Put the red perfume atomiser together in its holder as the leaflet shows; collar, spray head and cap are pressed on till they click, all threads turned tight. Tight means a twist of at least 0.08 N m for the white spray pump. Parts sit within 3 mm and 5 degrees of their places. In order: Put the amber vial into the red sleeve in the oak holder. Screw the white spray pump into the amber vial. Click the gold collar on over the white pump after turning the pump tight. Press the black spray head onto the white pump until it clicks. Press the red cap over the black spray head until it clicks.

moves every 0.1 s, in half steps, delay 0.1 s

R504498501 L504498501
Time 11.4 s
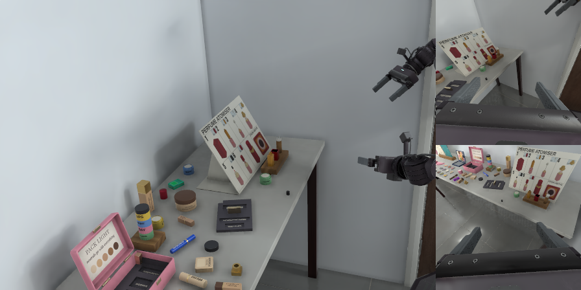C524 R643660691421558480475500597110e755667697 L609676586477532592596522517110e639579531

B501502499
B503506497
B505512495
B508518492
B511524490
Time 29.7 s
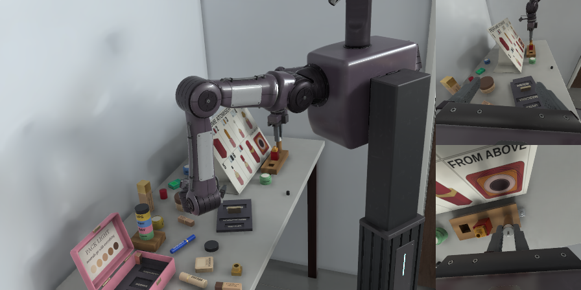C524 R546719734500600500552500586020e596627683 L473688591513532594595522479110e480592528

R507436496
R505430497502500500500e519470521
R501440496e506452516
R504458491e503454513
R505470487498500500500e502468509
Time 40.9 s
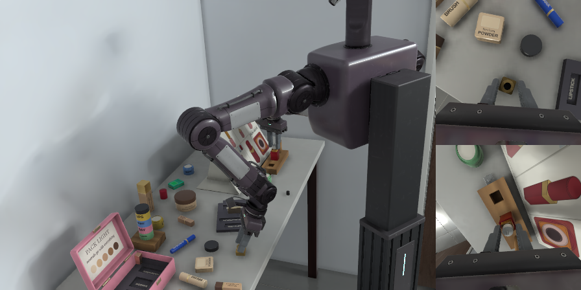C524 R540721719500600500427500568029e607667657 L496735566460592496490500600038e478614530

R504498499500392500500e494484523 L504500499
R502498499500392500500
R502498499498392500500
R502498499498392500500
R502498499500392500500
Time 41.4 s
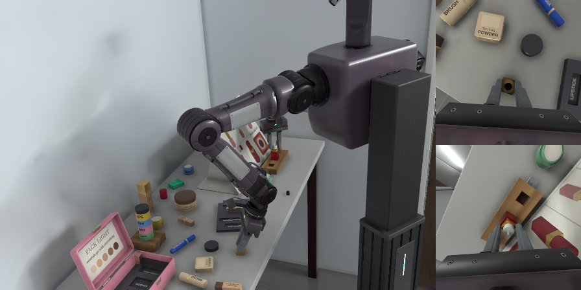C524 R540721719500600500407500462029e606663662 L496736566460592496490500600025e478614530

R502498499500392500500
R502498499498392500500
R502498499498392500500
R502498499500394500500
R504498499500394500500
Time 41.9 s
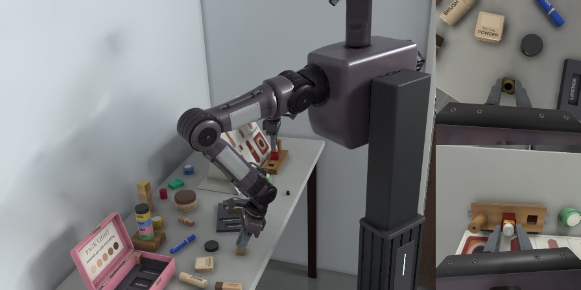C524 R540721719500600500485500401029e605657670 L496736566460592496490500600025e478614530

R502498499500392500500
R504498499500392500500
R502498499498392500500
R502498499498392500500
R502496499500392502500
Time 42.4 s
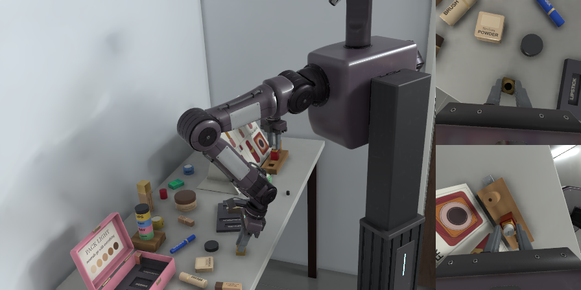C524 R540721719501600500570500429029e605649677 L496736566460592496490500600025e478614530

R502496499500392502500
R504498499500392500500
R504498501500392500500
R502498499500392500500
R502498499500394502500
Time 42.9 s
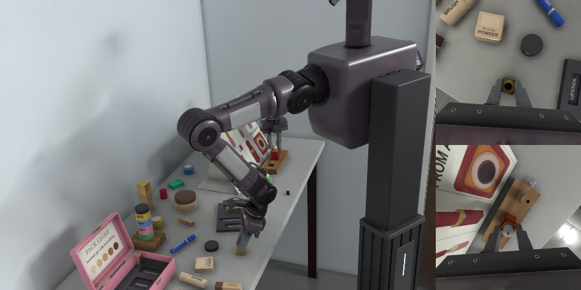C524 R540721719500600500594500533029e604644681 L496736566460592496490500600025e478614530

R502498499500408502500
R502498499500428500500
R502498499500458500500
hold
hold
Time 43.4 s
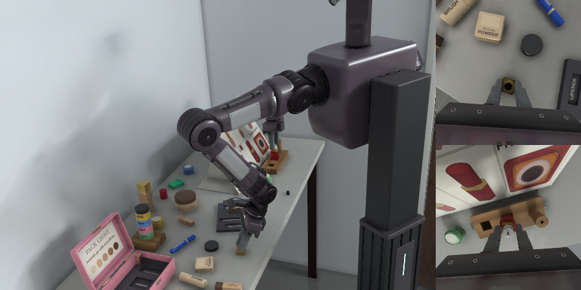C524 R540721719500600500555500584029e604641683 L496736566460592496490500600025e478614530

R505498497500500500485
hold
hold
hold
hold
hold
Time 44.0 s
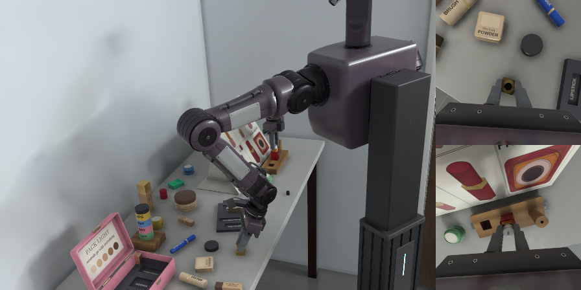C524 R540721719500600500555500584020e604641683 L496736566460592496490500600025e478614530

R502498499500506500500
R502498499500530500493
R502498499500558500504
R502498499500584500500
R502498499501602502500
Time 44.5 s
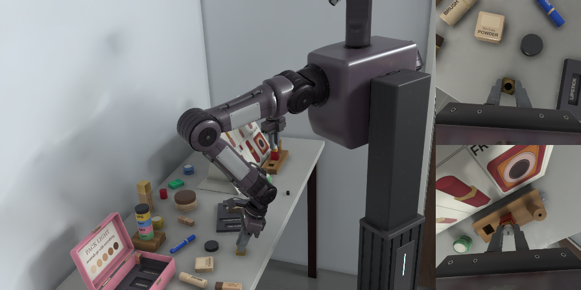C524 R540721719501600500578500563020e604641682 L496736566460592496490500600025e478614530

R502500499501608502500e503520488
R502500499500608500500
R502498499500610500500
R502498499502610500500
R502498499501610502500
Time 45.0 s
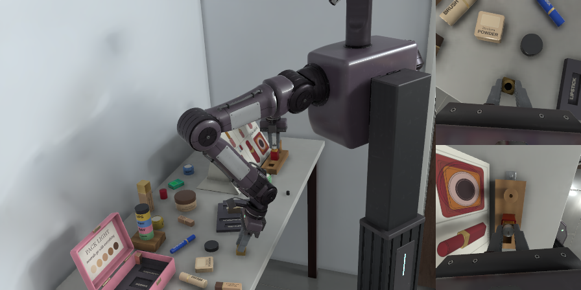C524 R540721719501600500594499466020e604645680 L496736566460592496490500600025e478614530

R502498499500608502500
R502498499500608502500e498522481
R500498498500610500500
R502500499502610500500
R502500499502608500500
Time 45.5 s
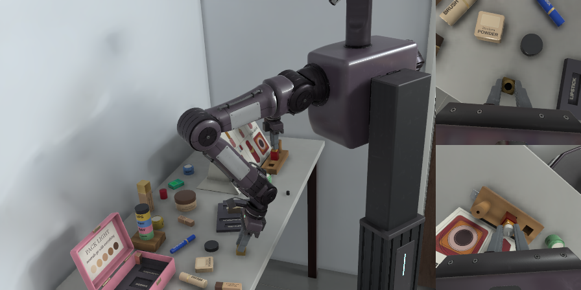C524 R540721719501600500518500402020e605651675 L496736566460592496490500600025e478614530

R502498499500608502500
R502498499500610502500
R502498500502608500500
R502498500502608500500
R502498499502608500500
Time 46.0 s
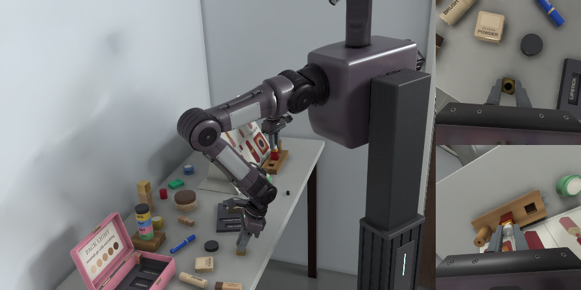C524 R540721719500600500425500434020e605659667 L496736566460592496490500600025e478614530

R502500499500608500500
R504500501500608500500
R504498501502608500500
R502498499502608500500
R502498499500608500500
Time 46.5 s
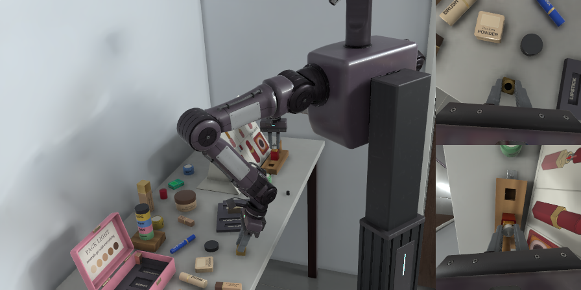C524 R540721719500600500405500531020e606665659 L496736566460592496490500600025e478614530

R502500500500608500500
R502500500502608500500
R502498499502608500500
R502498499500610500500
R502498500500610500500
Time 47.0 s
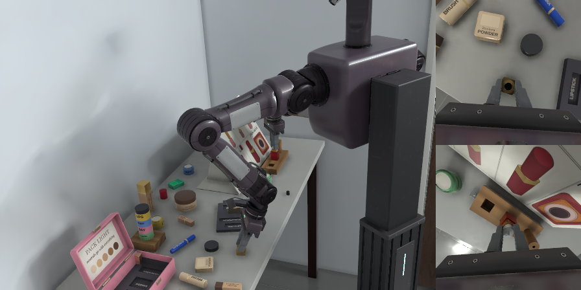C524 R540721719500600500468500595020e606667656 L496736566460592496490500600025e478614530

R502498500500608500500
R502498500500608500500e489494501
R502498500500606500500
R504498499500594500500e474482504
R504498499502576500500
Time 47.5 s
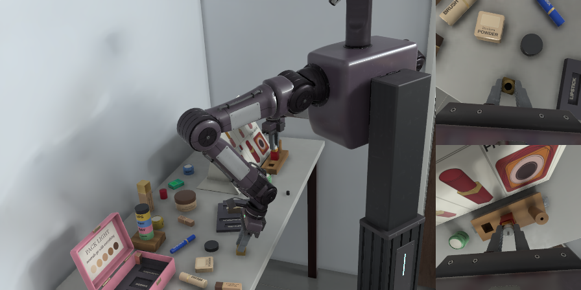C524 R540721719500600499571501571021e604666656 L496736566460592496490500600025e478614530

R504498499500544498500
hold
hold
R502500500502496500500
R502500500502492500500
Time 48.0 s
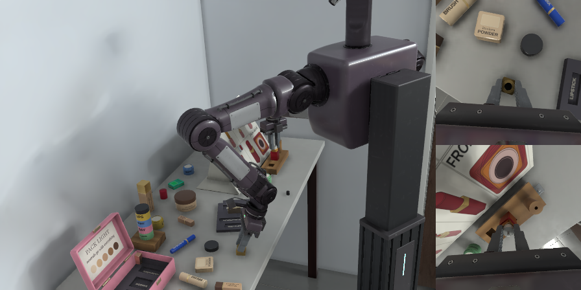C524 R540721719500600500587500550020e600663657 L496736566460592496490500600025e478614530

R502498499500490500500
R504498499500488500512
hold
hold
hold
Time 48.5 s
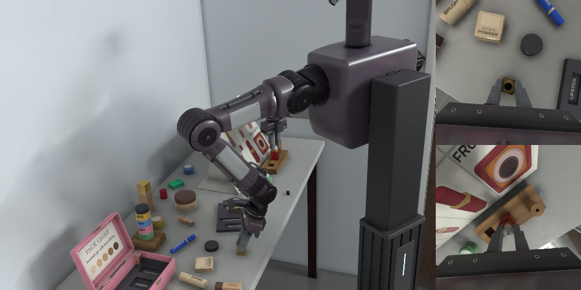C524 R540721719500600500583500556020e601664656 L496736566460592496490500600025e478614530

hold
hold
R502498500500496502500
R502498500500472502500
R502496499500442500500
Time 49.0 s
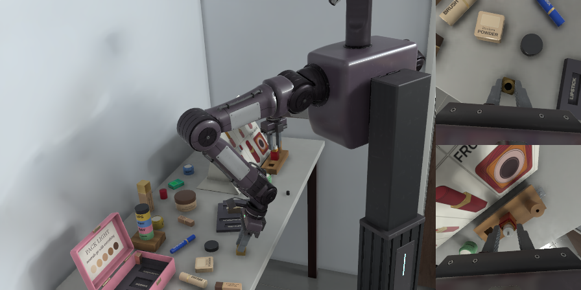C524 R540721719500600500582500557032e601664656 L496736566460592496490500600025e478614530

R502496499500420500500
R502496499500404500500
R503496497500398500500
R502494499500398500500
R504494499500398500500
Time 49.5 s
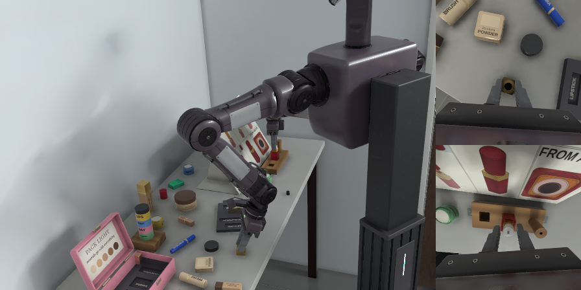C524 R540720719500600500509500600032e605666656 L496736566460592496490500600025e478614530

R502494499500396502500
R502496499498396501500
R502494500500398500500
R502494500500398500500
R502496499500398500500
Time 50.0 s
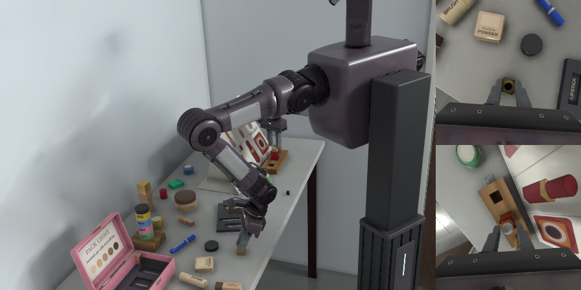C524 R540719719500600500429500570032e606667657 L496736566460592496490500600025e478614530

R504496499500398500500
R504494499500398500500 L502496499
R502494499498398500500 L504476501
R502496499498396500500 L504456507500502500500
R502494500500396502500e492480525 L510444527500510500500
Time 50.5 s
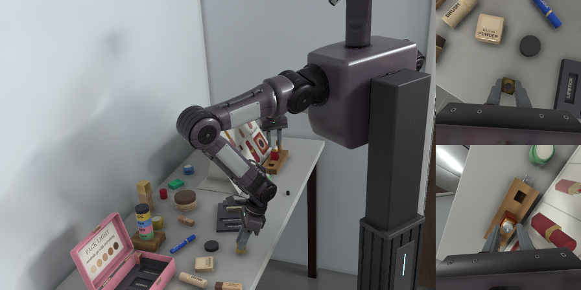C524 R540718719500600500404500470032e606665659 L496733566460592496490500600025e478612530

R504496499500400500500 L517442549500518500500
R502494499500410500500 L523454565500524500500
R502496499500418500500 L523470572500526500500
R502496499500422500500 L523480574500526500500
R502496499500424500500 L523486576500528500500
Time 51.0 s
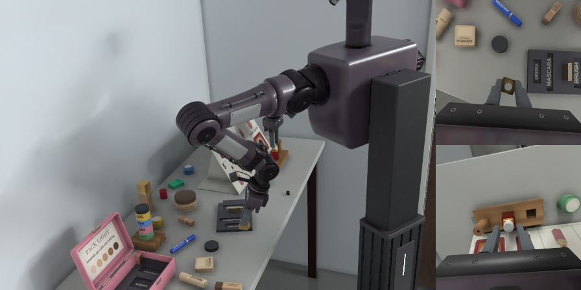C524 R540718719500600501462501407032e605661664 L501721583461592504510500600025e478610530

R502496499498422500500 L524488578500530502500e486590566
R502494499498414500500 L524488584500532502500e493598585
R504494499500406500500e497478522 L526488595500534502500e500598593
R504494499500412500500e500490510 L528492587498532501500e499566597
R503494497500426500500e499494504 L525490574498528501500e487516602
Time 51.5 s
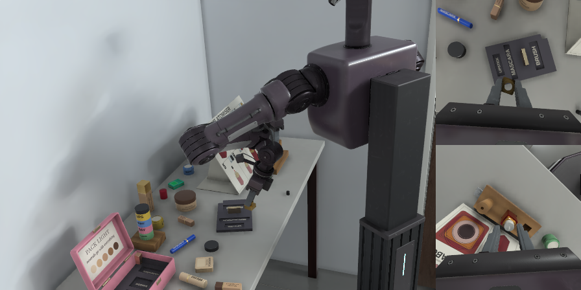C524 R540717719500600500534500406032e604656670 L506718605463592515536499593025e475634548

R503496497500434500500e498496501 L521490565500524502500e485490595
R503496497500426500500e499496504 L523490572500526500500e489484586
R503494497500412500500e497498503 L530488588498532500500e494478589
R502494499500408500500e498498501 L533486601500536500500e497468594
R504496499500420500500e499498504 L536486606500538500500e502458591
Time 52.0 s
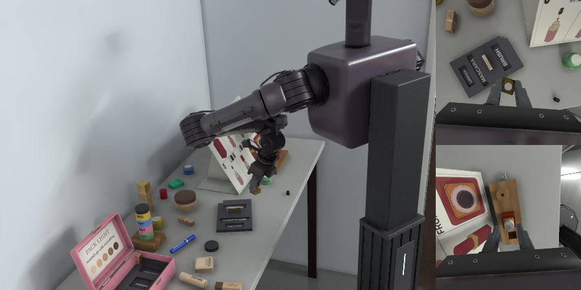C524 R540716719500600500592500462032e603656670 L513715629469592525562500578025e473634574

R509488498500444500500e499502496 L536486606500538500500e507462582
R518474500502472500500e496512483 L534484603500538500500e511474563
R539466501508486502500e501532461 L535486601500538498500e514484551
R570466507516488504500e511550441 L535486601502538499500
R596474511520486503500e527558433 L535484601502538500500e520500544
